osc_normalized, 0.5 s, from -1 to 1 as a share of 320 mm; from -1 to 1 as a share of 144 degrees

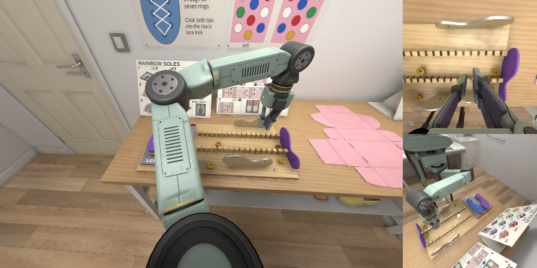R 668 -232 137, -1 0 -100, -1 -100 0, 12. Base. Head 3 45. Camera 238 4 496, 71 4 -71, 5 -100 0

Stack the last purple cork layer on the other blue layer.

[0.025, -0.334, -0.038, -0.001, 0.002, 0.003, 0.80, 0.000, 0.000, 0.000, 0.000, 0.000]
